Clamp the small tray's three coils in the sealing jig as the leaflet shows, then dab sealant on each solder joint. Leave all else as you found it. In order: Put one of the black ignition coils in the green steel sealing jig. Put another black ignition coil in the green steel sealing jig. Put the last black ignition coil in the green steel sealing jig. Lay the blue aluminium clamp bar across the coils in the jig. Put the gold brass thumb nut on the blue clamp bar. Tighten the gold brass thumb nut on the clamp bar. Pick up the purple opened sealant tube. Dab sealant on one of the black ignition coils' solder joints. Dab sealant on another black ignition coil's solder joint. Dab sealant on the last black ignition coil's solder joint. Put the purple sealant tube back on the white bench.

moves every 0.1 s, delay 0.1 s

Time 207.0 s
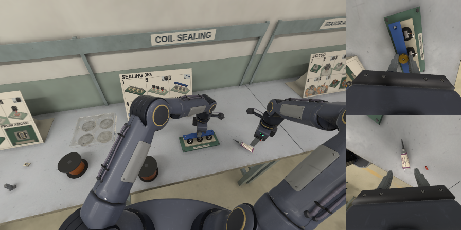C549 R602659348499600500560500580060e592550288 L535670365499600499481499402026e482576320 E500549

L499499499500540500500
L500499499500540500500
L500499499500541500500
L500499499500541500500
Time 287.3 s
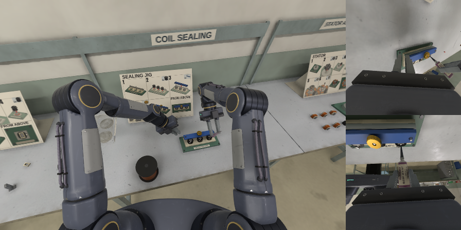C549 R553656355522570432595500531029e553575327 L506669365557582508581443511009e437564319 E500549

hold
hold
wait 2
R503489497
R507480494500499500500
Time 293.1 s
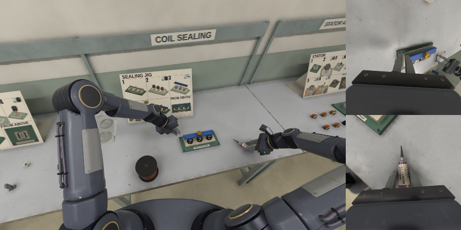C549 R600681351454584529555500584041e619575281 L505669366557582508581443511009e437564320 E500549

R500498500501500500497
hold
R498499500500500500500
R495498501
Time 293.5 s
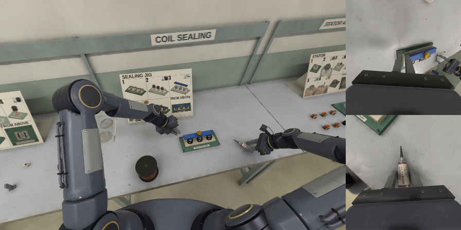C549 R600681351454584530555500584038e619575281 L505669366557582508581443511009e437564320 E500549

R493498503
R491498505500500500497
R491499505
R492500503
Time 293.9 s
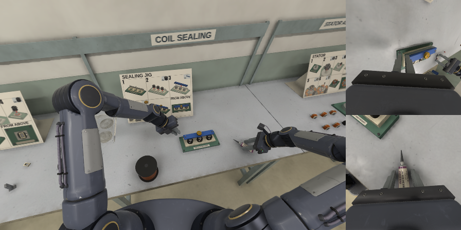C549 R598681353454584530554500584041e618574282 L505669366557582508581443511009e437564320 E500549

R495500501
R497499500
hold
hold
R500499499
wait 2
R499500499500500500497
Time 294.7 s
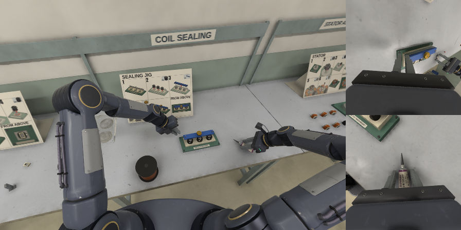C549 R596681354454584530554500584038e618575283 L506669366557582508581443511009e437564320 E500549

R499500499500500500496
R499500499500500500508
hold
R499499499501500499497
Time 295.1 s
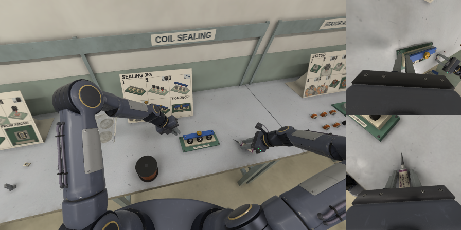C549 R596681354454584529554501584034e618575283 L506669366557582508581443511009e437564320 E500549

hold
R499499499500500500500
hold
R499499500500500500497
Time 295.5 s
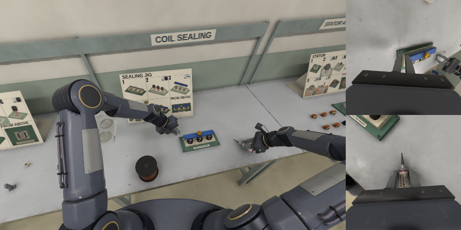C549 R596681354454584530554500584031e618575283 L506669366557582508581443511009e437564320 E500549

hold
R499499499500500500497
hold
hold
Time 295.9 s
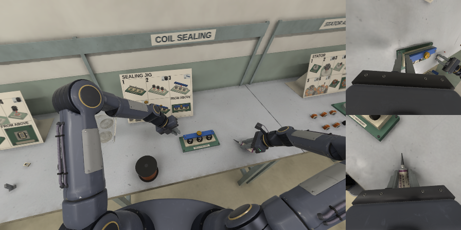C549 R596681354454584530554500584027e618575283 L506669366557582508581443511009e437564320 E500549

R500486499
R500475498500500499500
R500473498497500496500
R499479499494501493500
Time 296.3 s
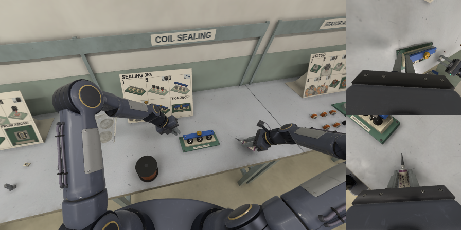C549 R596675354455584529555500584026e616571282 L505669366557582508581443511009e437564320 E500549

R499485499492501489500
R500489497490501488500
R500490497490501487500
R499491498490501487500
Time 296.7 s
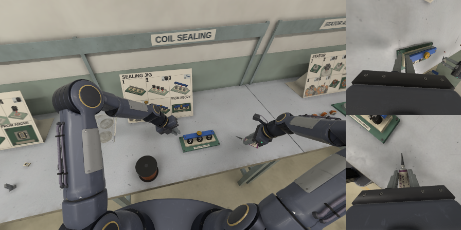C549 R596670353467592520556502583026e607561286 L506669366557582508581443511009e437564320 E500549

R497491498489501486500
R496492498489501486500
R496492498490501487500
R495493498490501487500
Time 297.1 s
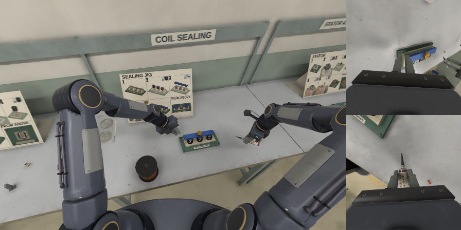C549 R595666353488599504558503582026e596555292 L506669366557582508581443511009e437564320 E500549

R495493497489501486500
R494493497489501486500
R493494498490502487500
R493495498490501487500
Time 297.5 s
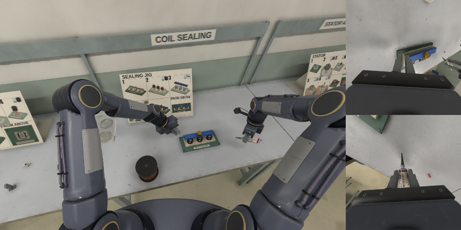C549 R593663352507599489560504580026e587553299 L506669366557582508581443511009e437564320 E500549

R492494498490501486500
R492494498490501487500
R491494499490501487500
R491494499489501487500
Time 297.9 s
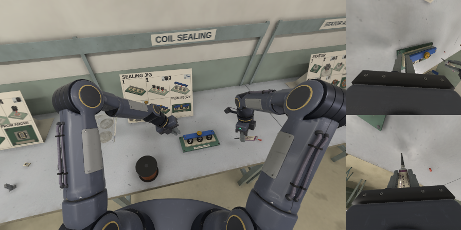C549 R591662352524594477562504578026e578555306 L506669365557582508581443511009e437564320 E500549

R490494498489501486500
R490494498490501487500
R489494499490501487500
R489493499490502487500
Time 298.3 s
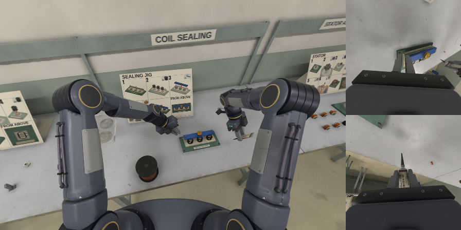C549 R586659351542582461564503576026e568559314 L506669365557582508581443511009e437564319 E500549

R488493499490502487500
R488493499490502488500
R486494499493505491500
R484494500496509494500
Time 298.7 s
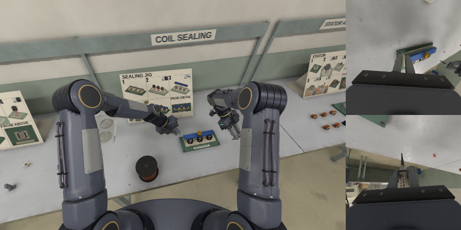C549 R581657352554566448567502574026e558566322 L506669365557582508581443511009e437564319 E500549

R479494500499513498500
R474495500502515501500
R471495502503516501500
R469496503503516501500
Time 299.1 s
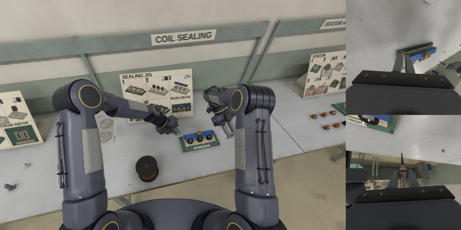C549 R572654352545565439580501560026e554570324 L506669365557582508581443511009e437564319 E500549

R468497505503517502500
R469498505503516502500
R473499504503514501500
R477500504503512501500
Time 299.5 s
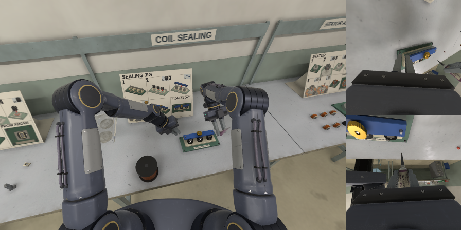C549 R559653354529568433592500539026e552573326 L506669365557582508581443511009e437564319 E500549

R484506503502507501500
R490511502
R495508501
hold
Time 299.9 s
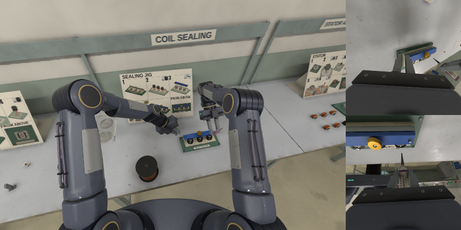C549 R553656356522570432595500531026e551576328 L506669365557582508581443511009e437564319 E500549

hold
hold
hold
R501500499
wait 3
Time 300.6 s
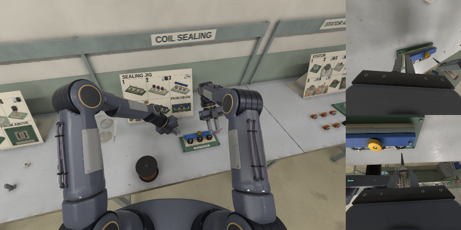C549 R553657356522570432595500531026e551577328 L506669365557582508581443511009e437564319 E500549

R500500499
R500501499
R500503499
R500505499
R499505499
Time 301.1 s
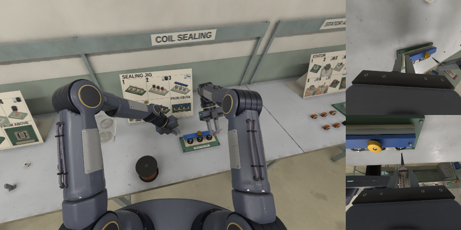C549 R553658356522570432595500531026e551577328 L506669365557582508581443511009e437564319 E500549

R499505499
R499504499
R500503499
hold
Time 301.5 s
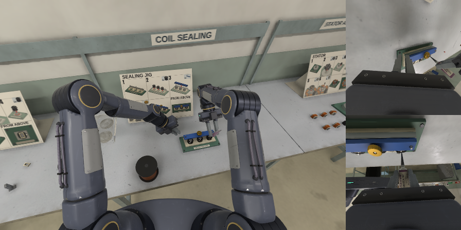C549 R553660356522570432595500531026e550579329 L506669365557582508581443511009e437564319 E500549

R500500498
hold
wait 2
R500499499500500500493
hold
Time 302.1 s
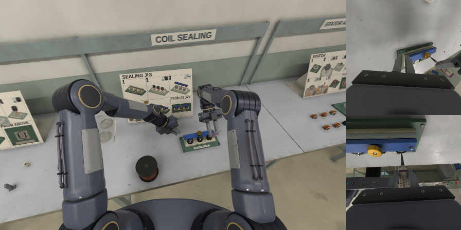C549 R553661356522570432595500531026e550579329 L506669365557582508581443511009e437564319 E500549

R500499499500500500493
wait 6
R500500499500500500508
hold
hold
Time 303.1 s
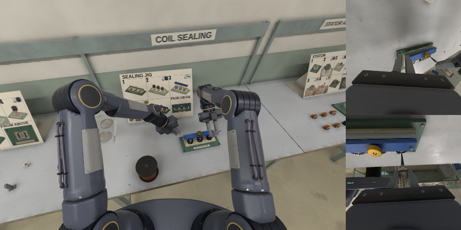C549 R553661356522570432595500531026e550579329 L506669365557582508581443511009e437564319 E500549

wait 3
R500499499500500500508
hold
hold
R500499499500500500490
hold
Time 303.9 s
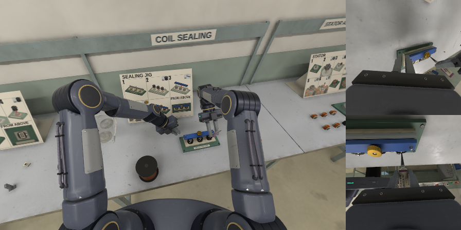C549 R553661356522570432595500531026e550579329 L506669365557582508581443511009e437564319 E500549

hold
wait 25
R499499499500500500508
hold
hold
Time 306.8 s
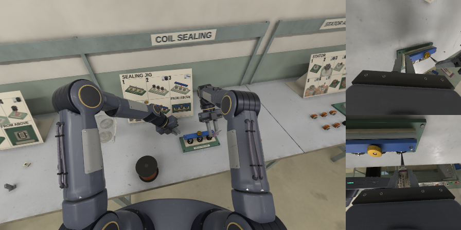C549 R552660356522570432595500531026e550579329 L506669365557582508581443511009e437564319 E500549

hold
hold
R501499499500500500508
hold
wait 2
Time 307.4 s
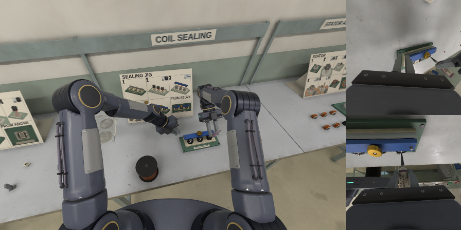C549 R553660356522570432595500531026e550579329 L506669365557582508581443511009e437564319 E500549

L502498498503502500500
L505495496507504500500
L508493494510507501500
L510491493512509501503
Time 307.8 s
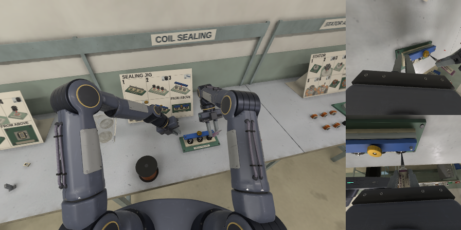C549 R553660356522570432595500531026e550579329 L507668365557581511582442504009e437563319 E500549

L511491492513510501500
L510491492513509501504
L509491492513509502500
L510491493514509502506
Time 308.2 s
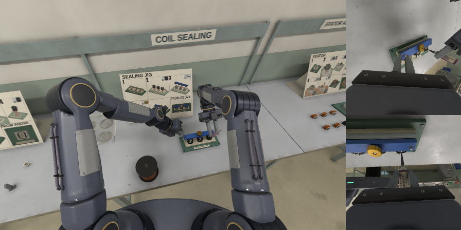C549 R553660356522570432595500531026e550579329 L512665362557580518582445483013e436561317 E500549

L511491493513509501500
L513491492513510501500
L512491492513510501500
L512492493514509502503
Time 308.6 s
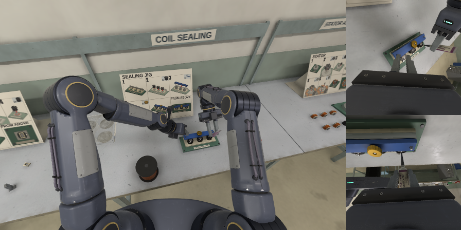C549 R553660356522570432595500531026e550579329 L516661359558577525580451464015e437559315 E500549

L511492494513509502500
L512491494513509501500
L512491495513509501500
L512492495514509501503
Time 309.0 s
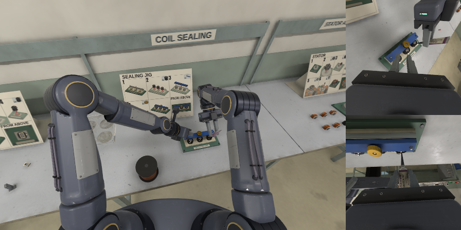C549 R553660356522570432595500531026e550579329 L521658357561572532573464443018e438557314 E500549

L513493495514510502500
L513493494513510502500
L513493494513509501500
L512493495513509501500
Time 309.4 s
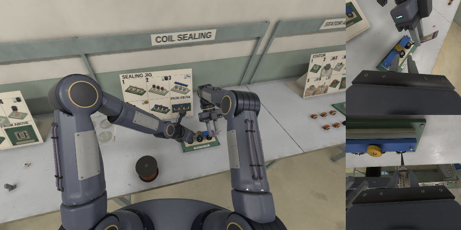C549 R553660356522570432595500531026e550579329 L527655355564567537565479427021e442556314 E500549

L512493495513509501500
L513493495514509501503
L514493495514509501500
L514494495513510502504
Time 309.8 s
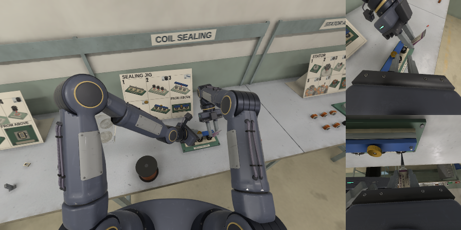C549 R553660356522570432595500531026e550579329 L533652353568561541555495416021e445556314 E500549

L514494495513510502500
L515493496514509501500
L515493496513509501500
L515494496513509501500
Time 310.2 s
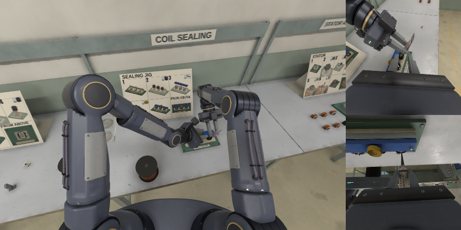C549 R553660356522570432595500531026e550579329 L539650352573554542542513410025e449556314 E500549

L514495497512508501500
L512495496511507501505
L509496497508506501500
L506498498505504501500
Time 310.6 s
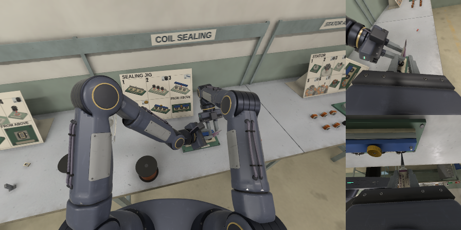C549 R553660356522570432595500531026e550579329 L544648351576549542533528410025e454557314 E500549

L503498499503502500497
hold
L500499499
hold
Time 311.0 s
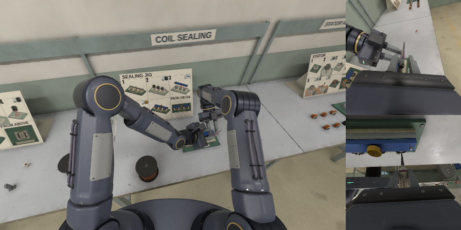C549 R553660356522570432595500531026e550579329 L546647350578547542529532410028e455557315 E500549

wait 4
L500500500
L502501501
L503502501500500500503
L504502501
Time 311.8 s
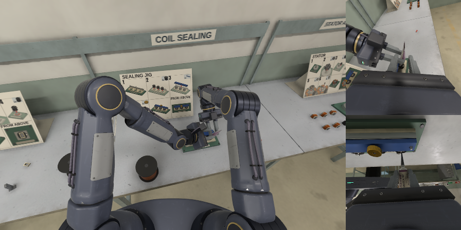C549 R553660356522570432595500531026e550579329 L546648351578547542529532410027e455557315 E500549

L504502501
L504502502500500500497
L504502502
L504502501
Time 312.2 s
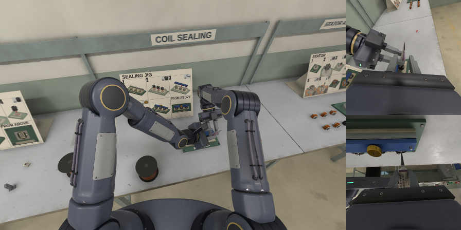C549 R553660356522570432595500531026e550579329 L548649352578547542529532410030e457559316 E500549

L504502501
L505502501
L505502501
L504502501
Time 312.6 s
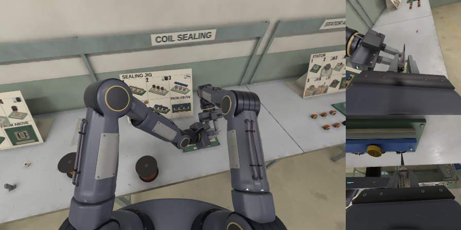C549 R553660356522570432595500531026e550579329 L550650353578547542529532410024e459560317 E500549

L504502502500500500503
L504502502
L504502501
L504502501500500500496
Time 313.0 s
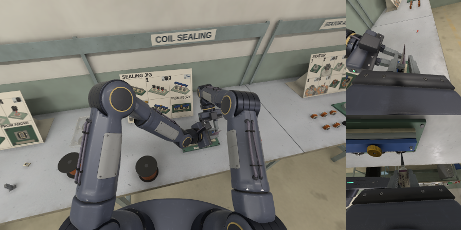C549 R553660356522570432595500531026e550579329 L552651354578547542529532410027e460562318 E500549

L504502502
L503502502
L502501500501500500505
L501500499
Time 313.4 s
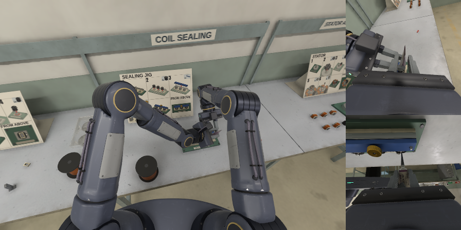C549 R553660356522570432595500531026e550579329 L554653355578547542529532410022e462563318 E500549

hold
hold
L500499499500500500497
L500499499500500500508
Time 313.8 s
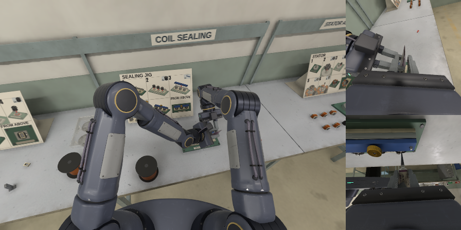C549 R553660356522570432595500531026e550579329 L554653355577547542529532410019e462563318 E500549

L499499499500500500497
hold
hold
L500500499500500500496
hold
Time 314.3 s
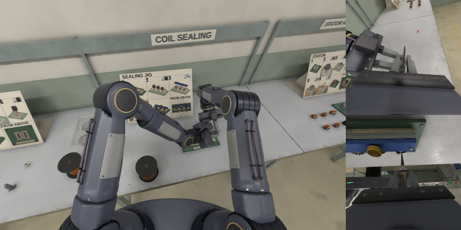C549 R553660356522570432595500531026e550579329 L554653355577547542529532410016e462563318 E500549

L500499499500500500497
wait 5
R499500498
hold
hold
hold
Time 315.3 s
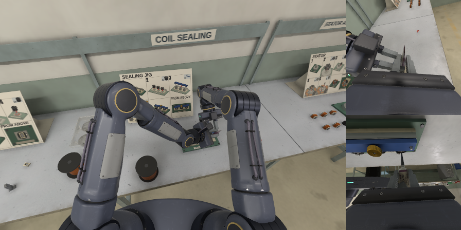C549 R553660356522570432595501531026e550579329 L554653355577548542529532410014e463563318 E500549

hold
L500499499500500500496
L500499499500500500504
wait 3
L500499499501500499504
hold
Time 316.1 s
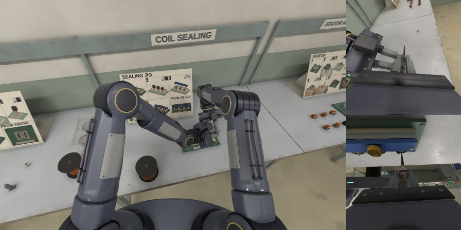C549 R553660356522570432595501531026e550579329 L554653355577548542529532410012e463563318 E500549

L500499499500500500500
hold
hold
hold
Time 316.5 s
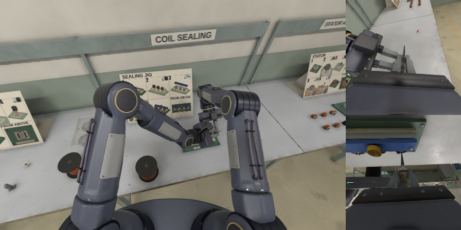C549 R552660356522570432595501531026e550579329 L554653355577548542529532410011e463563318 E500549

hold
hold
hold
L499499499500500500509
hold
hold
L500499500
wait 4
R499500499 L499499499
hold
R499501499 L498500499
hold
hold
